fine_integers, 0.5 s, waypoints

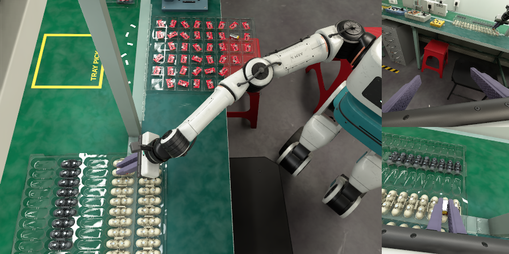R 768 -488 798, 50 -46 -73, -69 -73 0, 13. L 336 391 898, 70 -47 -53, -39 -88 27, 128. Camera 867 -95 1811, -32 -30 -90, -71 71 1
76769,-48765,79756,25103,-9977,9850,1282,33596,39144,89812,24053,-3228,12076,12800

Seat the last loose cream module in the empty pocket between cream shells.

76769,-48764,79355,24959,-10022,9862,2782,33591,39150,89808,24052,-3227,12076,12800
